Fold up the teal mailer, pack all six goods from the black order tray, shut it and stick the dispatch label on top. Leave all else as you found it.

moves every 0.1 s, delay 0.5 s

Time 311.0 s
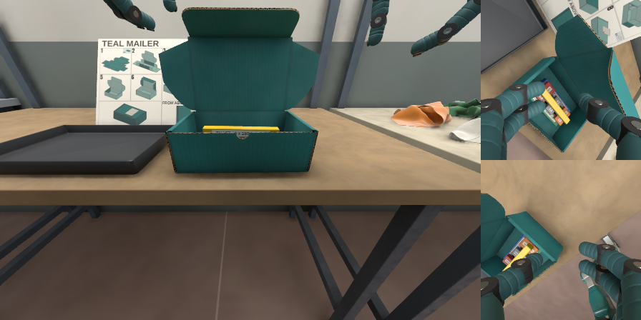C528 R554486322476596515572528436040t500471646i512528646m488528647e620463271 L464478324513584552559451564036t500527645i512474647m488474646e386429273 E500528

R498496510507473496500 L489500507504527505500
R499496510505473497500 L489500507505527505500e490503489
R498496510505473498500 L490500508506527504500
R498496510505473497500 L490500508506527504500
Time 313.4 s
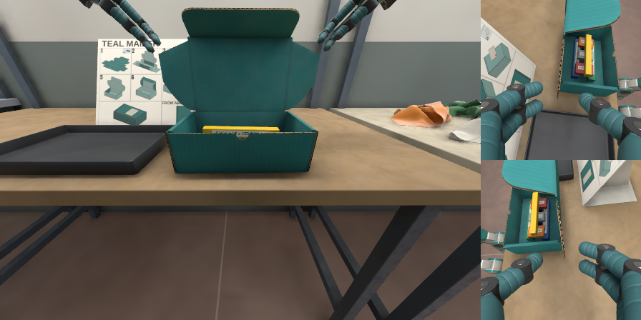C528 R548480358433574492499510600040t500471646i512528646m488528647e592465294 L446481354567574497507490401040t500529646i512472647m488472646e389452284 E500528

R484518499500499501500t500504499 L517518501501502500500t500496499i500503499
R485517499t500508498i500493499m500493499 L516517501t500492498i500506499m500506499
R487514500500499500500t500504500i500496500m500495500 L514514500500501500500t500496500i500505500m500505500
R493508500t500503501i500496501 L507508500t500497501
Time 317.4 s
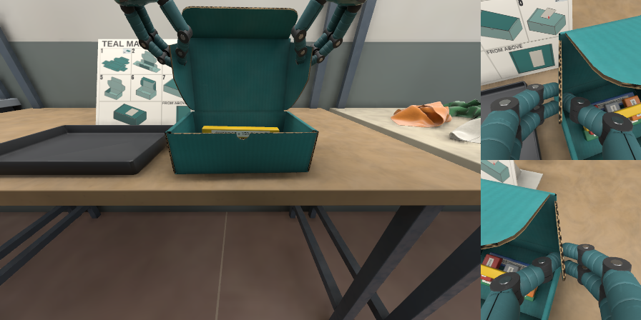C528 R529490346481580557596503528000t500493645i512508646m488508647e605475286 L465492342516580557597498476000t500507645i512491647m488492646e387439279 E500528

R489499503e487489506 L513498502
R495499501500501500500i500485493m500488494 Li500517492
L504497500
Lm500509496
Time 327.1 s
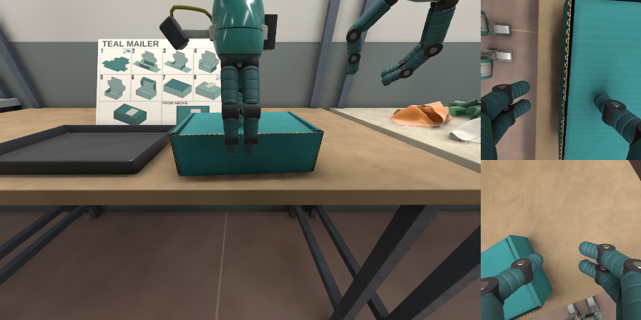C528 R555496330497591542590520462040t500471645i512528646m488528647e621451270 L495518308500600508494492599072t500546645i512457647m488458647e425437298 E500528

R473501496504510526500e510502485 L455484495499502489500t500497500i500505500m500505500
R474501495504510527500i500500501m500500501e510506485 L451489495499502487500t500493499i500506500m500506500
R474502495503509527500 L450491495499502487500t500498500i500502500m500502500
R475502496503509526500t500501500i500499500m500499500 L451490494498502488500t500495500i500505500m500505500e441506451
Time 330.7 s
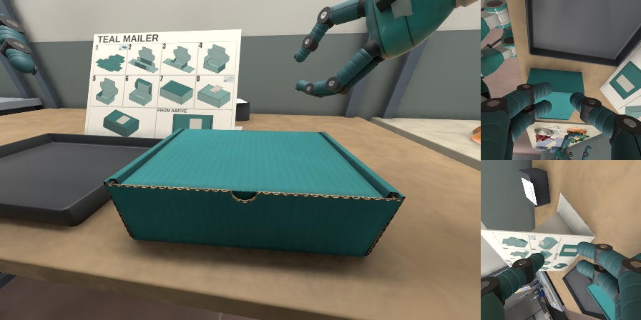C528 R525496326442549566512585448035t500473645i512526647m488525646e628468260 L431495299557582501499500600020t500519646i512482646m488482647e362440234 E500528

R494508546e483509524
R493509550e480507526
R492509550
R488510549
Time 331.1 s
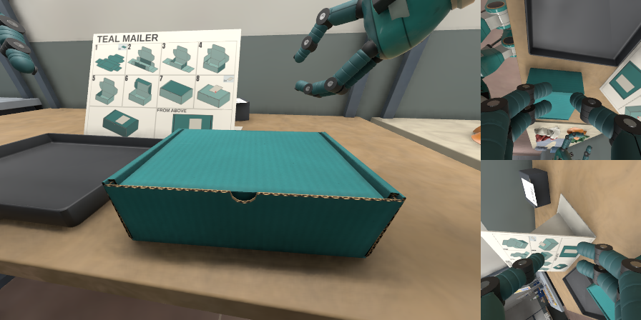C528 R524497331442549566512585448035t500473645i512526647m488525646e626470263 L431495299557582501499500600020t500519646i512482646m488482647e362440234 E500528

R484512548501500499500
R479515545
R475516542e464508527
R473516539
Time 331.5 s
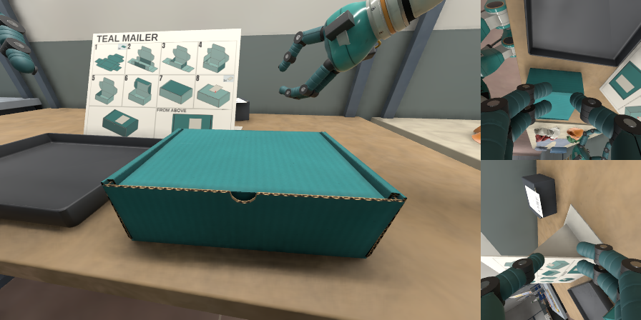C528 R521501351442548565512585448035t500473645i512526647m488525646e617474274 L431495299557582501499500600020t500519646i512482646m488482647e362440234 E500528

R473515535
R477513528
R483510520
R491505510
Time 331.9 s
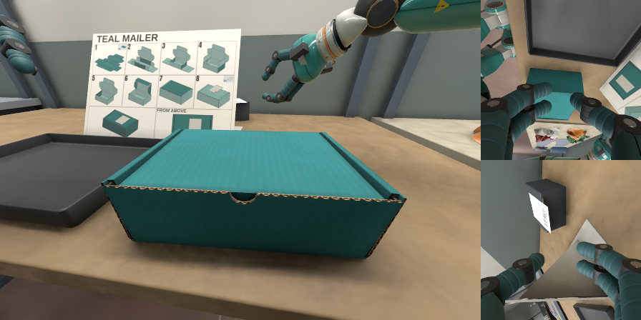C528 R513506371442548565513585448035t500473645i512526647m488525646e602479287 L431495299557582501499500600020t500519646i512482646m488482647e362440234 E500528

hold
hold
hold
R495504509
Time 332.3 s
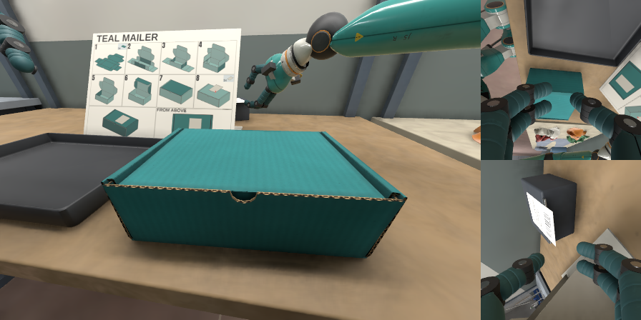C528 R503512385442548566513585449035t500473645i512526647m488525646e588481294 L431495299557582501499500600020t500519646i512482646m488482647e362440234 E500528

R490508517500499500500t500504499i500496499m500497499
R487509520t500503500i500497500m500498500
R489508520t500507499i500495499m500495499
R491507518t500515495i500488497m500488497
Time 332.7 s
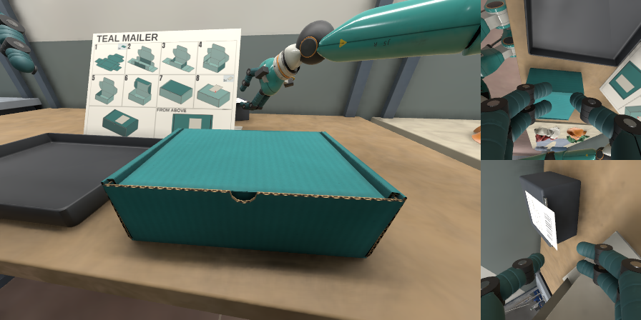C528 R501513387442548566512585449035t500473645i512526647m488525646e587481295 L431495299557582501499500600020t500519646i512482646m488482647e362440234 E500528

R494505516t500502500i500498500m500498500
R496503515t500496502i500503501m500503501
R497502513
R498501508
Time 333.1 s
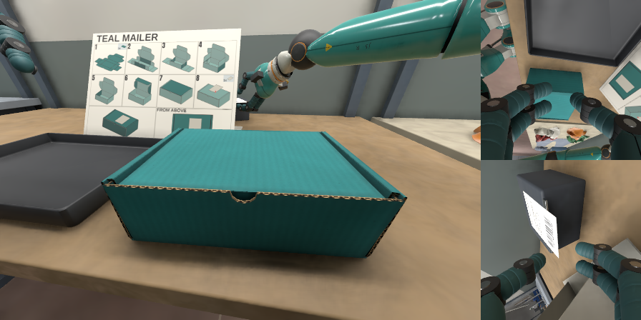C528 R497516394442548565513585449031t500476645i512523646m488524646e576482298 L431495299557582501499500600020t500519646i512482646m488482647e362440234 E500528

hold
Rt500499500
hold
hold
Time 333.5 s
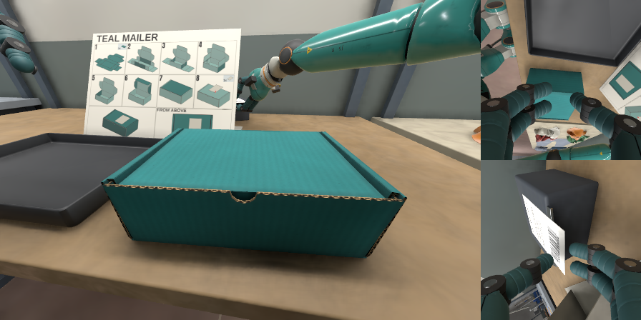C528 R495518400442548565513585449021t500481644i512519646m488519645e569483299 L431495299557582501499500600020t500519646i512482646m488482647e362440234 E500528

R499500502
R498500503t500504500i500496500m500497500
R498500502t500505500m500496500
Rt500505500i500496500
Rt500505500i500496500m500496500
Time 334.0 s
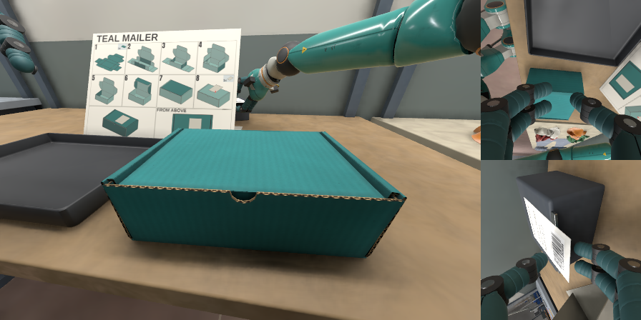C528 R494519402442548565513585449029t500476646i512523646m488523646e566483299 L431495299557582501499500600020t500519646i512482646m488482647e362440234 E500528

Rt500505500i500496500m500496500
Rt500505500i500496500m500496500
Rt500505500i500496500m500496500
Rt500505500i500496500m500496500
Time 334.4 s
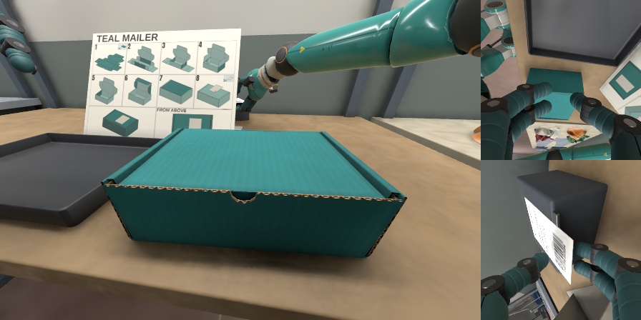C528 R494519403442548565513585449025t500479646i512520646m488521646e564483300 L431495299557582501499500600020t500519646i512482646m488482647e362440234 E500528

Rt500505500i500496500m500496500
Rt500505500i500495500m500496500
Rt500505500i500495500m500496500
Rt500505500i500495500m500496500
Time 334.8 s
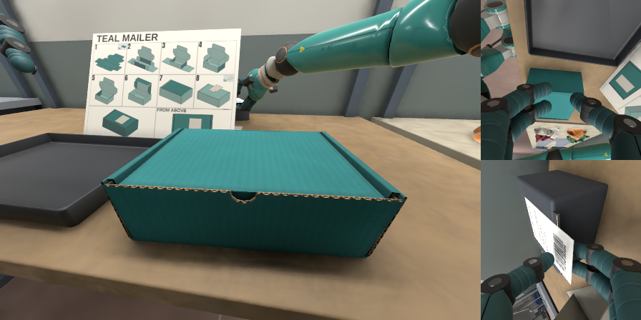C528 R494519403442548565513585449013t500485646i512516646m488516646e564483300 L431495299557582501499500600020t500519646i512482646m488482647e362440234 E500528

Rt500500499i500495500m500498500
R501498496t500499499i500495500m500501500
R503496491t500505498i500499499m500497499
R503494487
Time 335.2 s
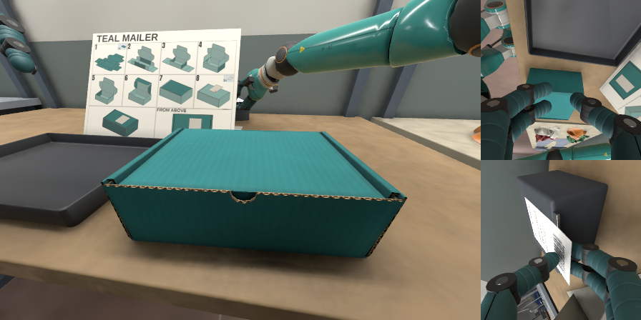C528 R494519403442548565513585449004t500490646i512512646m488512646e564483300 L431495299557582501499500600020t500519646i512482646m488482647e362440234 E500528

R504491487t500505499i500500499
R503486486i500498499
R504481484e522484498
R504475485e520482498
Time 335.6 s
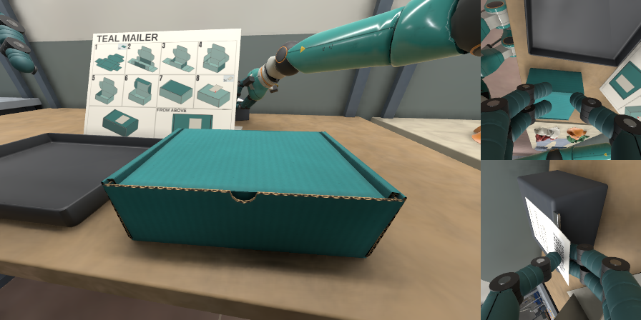C528 R494518402442548566512585449000t500491646i512507647m488511647e565483300 L431495299557582501499500600020t500519646i512482646m488482647e362440234 E500528

R504471488
R502467497
R501463506
R500467510
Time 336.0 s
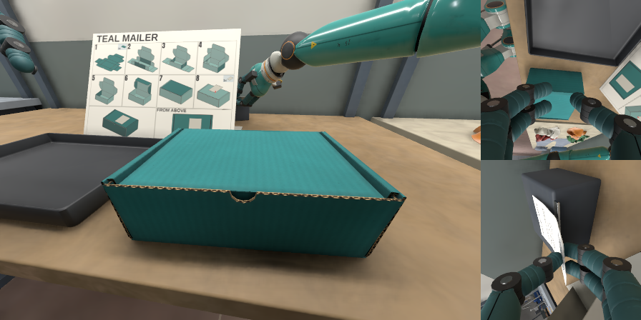C528 R495514397442548566513585449000t500494645i512508646m488510647e574480299 L431495299557582501499500600020t500519646i512482646m488482647e362440234 E500528

R499474510
R499485507
hold
hold
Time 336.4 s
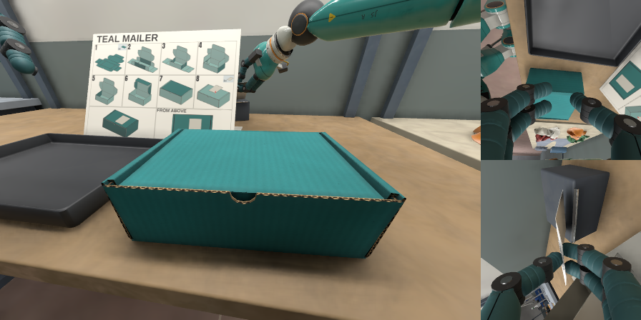C528 R497502392442548566513585449000t500494645i512508646m488510647e581473298 L431495299557582501499500600020t500519646i512482646m488482647e362440234 E500528

hold
R512500498
R526500495
R535500493
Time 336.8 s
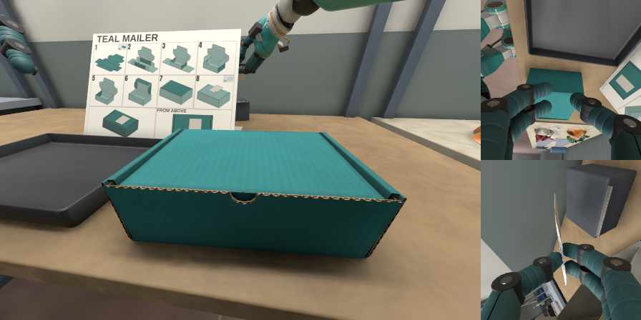C528 R497490396441548565513585449000t500494645i512508646m488510647e578467300 L431495299557582501499500600020t500519646i512482646m488482647e362440234 E500528

R539501492
R540501491499500500500
R539500489
R535500482500501500500
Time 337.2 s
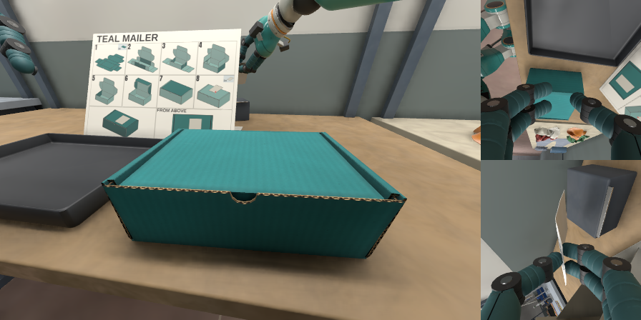C528 R501490395442548565513585449000t500494645i512508646m488510647e583467298 L431495299557582501499500600020t500519646i512482646m488482647e362440234 E500528

R529501474500503500500
R519500464500504500500
R508499455500505500500
R498500450500506500500e524493478
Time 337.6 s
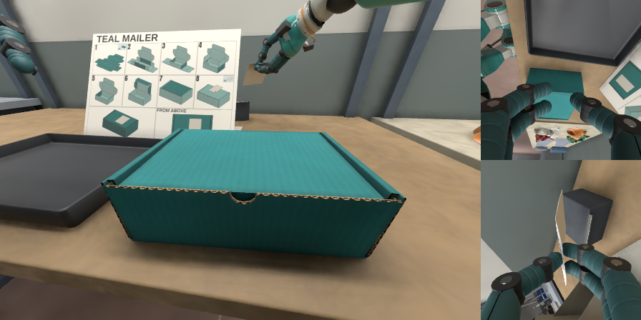C528 R517490392442548565512585449000t500494645i512508646m488510647e596468292 L431495299557582501499500600020t500519646i512482646m488482647e362440234 E500528

R493500450500506500500e518497482
R491499450499506501500e514502485
R491500450499507501500e511504488
R492499451500507500500e508503491
